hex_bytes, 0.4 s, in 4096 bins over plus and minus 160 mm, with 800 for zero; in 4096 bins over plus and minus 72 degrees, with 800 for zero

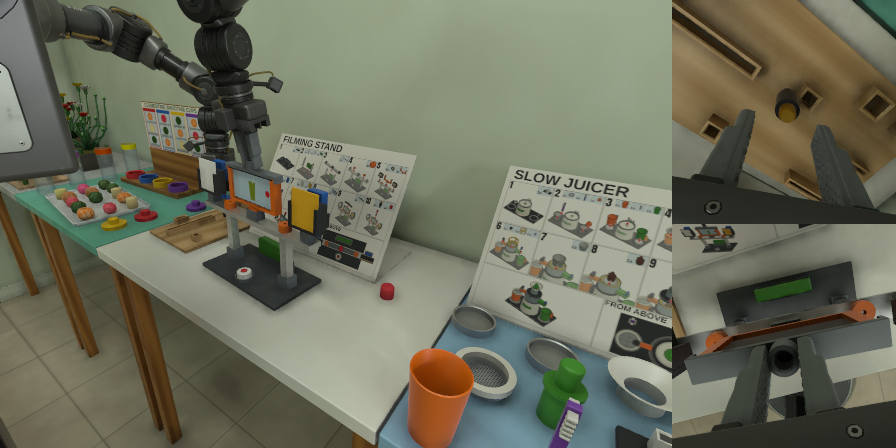R -168 174 699, 12 98 15, 77 0 -64, 22. L -342 346 1016, 0 100 -1, 24 1 97, 46. Base. Camera 448, 1 41 91, 100 -2 0

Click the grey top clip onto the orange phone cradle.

7F0804834800800800E4980080080080080080095C800800800
